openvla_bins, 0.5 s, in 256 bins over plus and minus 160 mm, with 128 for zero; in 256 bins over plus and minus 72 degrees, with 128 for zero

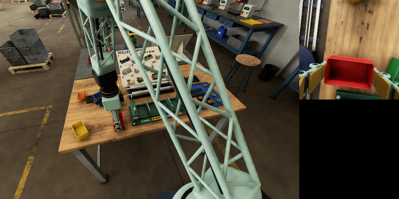R -198 132 826, 0 71 71, -26 -68 68, 108. Base. Head -15 45. Camera 738, 0 -71 -71

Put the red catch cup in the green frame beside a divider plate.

158 60 80 128 128 128 144 128 128 128 128 128
